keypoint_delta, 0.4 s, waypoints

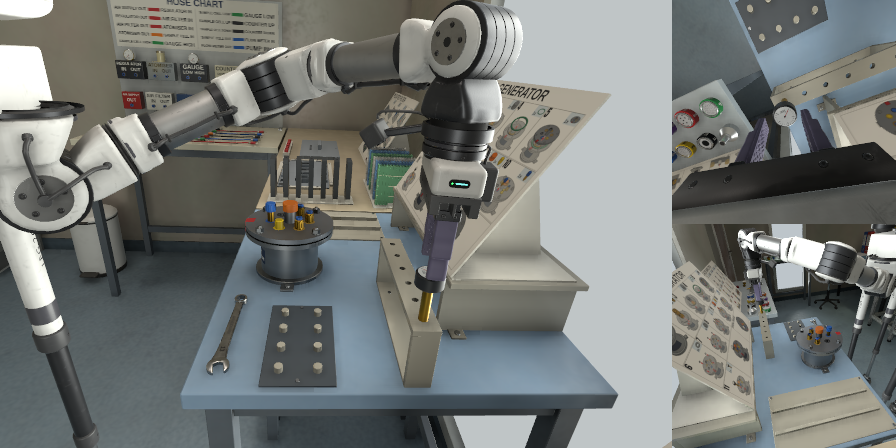R 124 205 386, 0 100 1, 12 -1 99, 46. Camera 1237, 2 40 92, 100 -5 0

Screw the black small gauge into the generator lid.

R500522504501500497502501497
